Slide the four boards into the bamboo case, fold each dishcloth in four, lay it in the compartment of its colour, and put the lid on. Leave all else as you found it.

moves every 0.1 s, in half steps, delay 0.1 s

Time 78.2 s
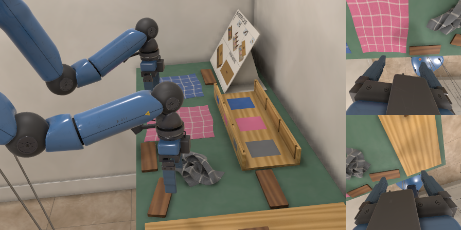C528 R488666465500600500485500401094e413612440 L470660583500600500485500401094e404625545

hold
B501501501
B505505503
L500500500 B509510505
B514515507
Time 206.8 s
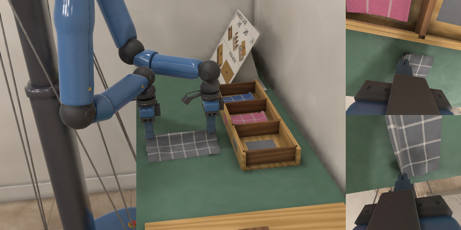C528 R464700574500600500507500400002e424634505 L520700578500600499507499400002e451632618

R499524527500500500534 L497526528500500500534
R499510512 L498512514
hold
L501498498
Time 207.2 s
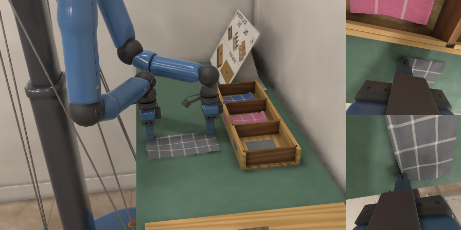C528 R464705580500600499507499400002e428635510 L519706584500600499507499400002e449633620

hold
hold
hold
hold
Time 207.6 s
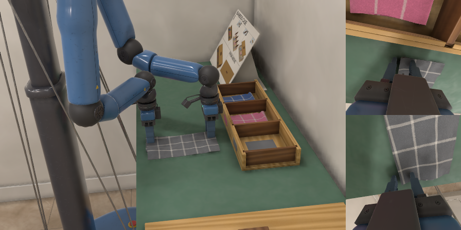C528 R464705580500600500507500400036e428635510 L520706584500600499507499400036e449633620

hold
R502476494500496500510 L498474501500506500510
R506456485500490500500 L493454502500512500500
R513466474502478499500 L488466505501520498500
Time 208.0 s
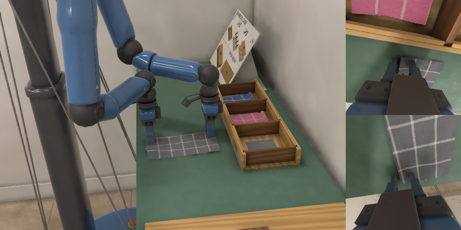C528 R464703580500600500508500400036e427635509 L519703584500600499505499400036e449633620

R518486463502468499500 L481488508499530498500
R521494460501466498500 L481496508499536498500
R521498458501466496500 L481496508499536498500
R521498458503466497500 L481496508499534498500
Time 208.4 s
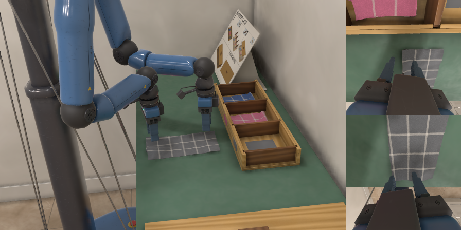C528 R468698572501600501529501404046e423634506 L516699585502600499484499401046e444634622

R519496458502464499500 L481498508498534499500
R519496459501464498500 L481498508498534499500
R521498460501466496500 L481498508499534498500
R521498460501466496500 L481496508497536497500
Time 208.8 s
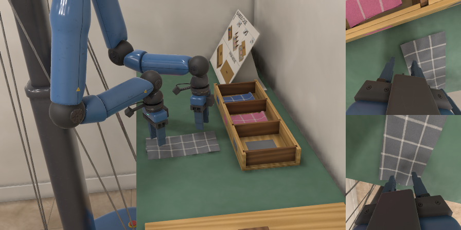C528 R472698563502600504554502416046e416632504 L512698587502600497459498409046e439635625

R520496462501464498500 L482496506497536497500
R521498468502464499500 L481498503499534498500
R521500476503466497500 L479500501499534498500
R523500485501466496500 L478500496499534498500
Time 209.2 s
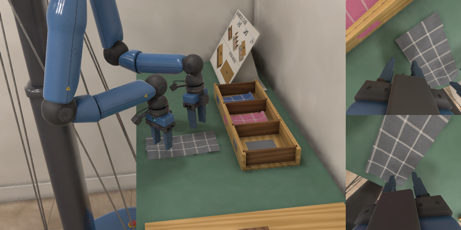C528 R477697555502600506574503433046e410631507 L508697588503600494435497424046e434636627

R524500494501464498500 L477500492499534498500
R526500505501464498500 L476502490498534499500
R526500511503464497500 L476502488498536499500
R525502515502466499500 L475502485499536498500
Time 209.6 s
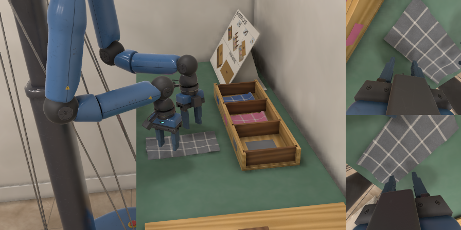C528 R482697553502600508590502456046e411632511 L503697587503600492417498444046e431636629

R525502515502466499500 L473502485497534497500
R525502515503466497500 L473502485497534497500
R523502516503466497500 L475502485499534498500
R523502516501468498500 L477502486499532498500
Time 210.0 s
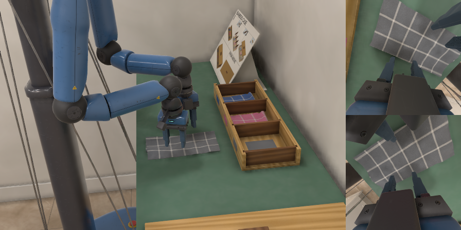C528 R488698557501599511598501481046e416634514 L497698583502599489405499469046e427636631

R522502512501470498500 L479502486498530499500
R516500508502478499500 L484502490498522499500
R509500506502486501500 L489502493498514499500
R505500503 L495500497500506500500
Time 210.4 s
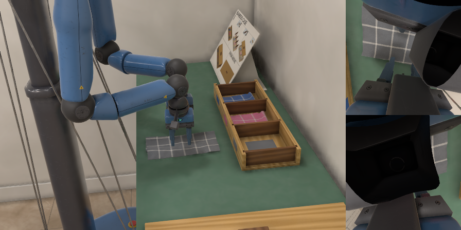C528 R492699559500599512600500503046e421635517 L492699581501599488400500490046e426636632

hold
L500500500500500500500
hold
hold
R500516492500496500500 L498516508500498500500
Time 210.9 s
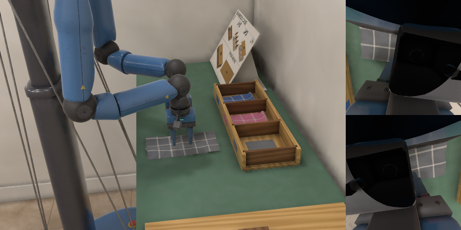C528 R493699560499599512600500506046e422635517 L492699580501599488400500493046e425636632

R502534486498494499500 L495532511500496500500
R501536490 L496536507500496500500
R501528496501498498460 L499530502500498500460
R501518498501500498460 L502518501500500500460
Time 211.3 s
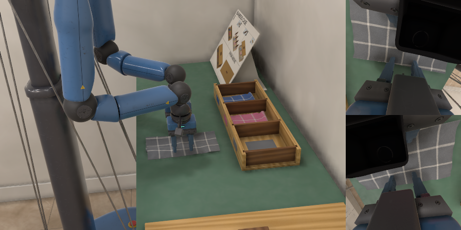C528 R493705558499599512600500509046e422635518 L491705582501599488400500491046e425636633

R500508500500500500460 L502506501500500500490
L500504500500500500490
R500506500500500500490 L500504500500500500490
R500506500500500500490 L498504499500500500490
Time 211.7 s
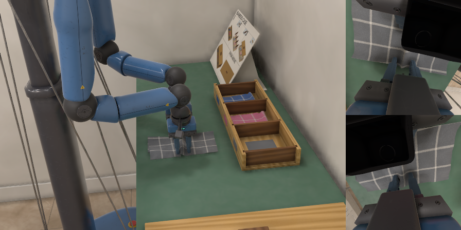C528 R494706558499599512600499509021e422635518 L491706582501599488400500491036e425636632

R499504498499500502493 L498504499500500500490
R499504498499500502490 L500504500500500500490
R498506499500500500490 L500504500500500500490
R498506499500500500490 L500504500500500500490
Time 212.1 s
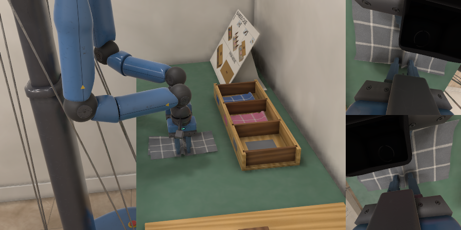C528 R494706558499599512600500509021e423635518 L491706582501599488400500491026e425636632

R498504499502500501490 L500504500500500500490
R498504499501500502490 L499504502500500500492
R498502499499500502490 L499500502500500500494
R498488499 L500486500
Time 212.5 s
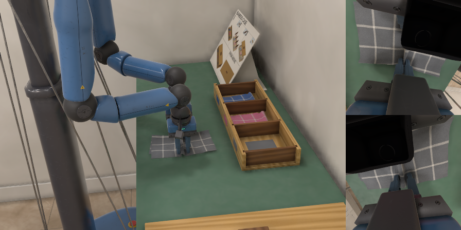C528 R494706558499599512600500509018e422635518 L491706582501599488400500491005e425636632

R500472500500500500494 L500470500
R500468500500502500494 L498468499
R498474499500502500494 L498476499
R500486500 L500486500
